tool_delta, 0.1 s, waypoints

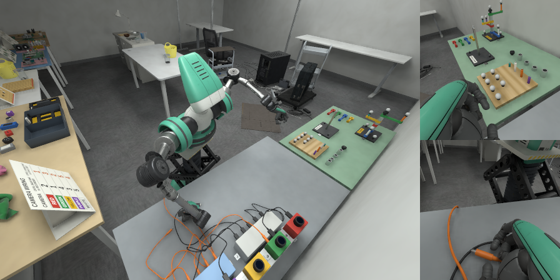R -129 971 444, -50 87 -3, -5 0 100, 12, tips 18 28 106, 17 66 108, 6 43 74, -10 41 66, -22 39 60. L 539 758 1011, 23 88 -43, -89 0 -46, 14, tips 17 -27 107, 17 -68 108, 6 -43 74, -10 -40 66, -21 -39 59. Base. Camera 1748, 2 68 74, 100 -2 0

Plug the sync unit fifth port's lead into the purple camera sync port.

R500500500500500500499t500500500i500499500m500500500r500500500l500500500 L500500500500500500501t499500499i500500500m500499499r500500500l500500500 B500499500
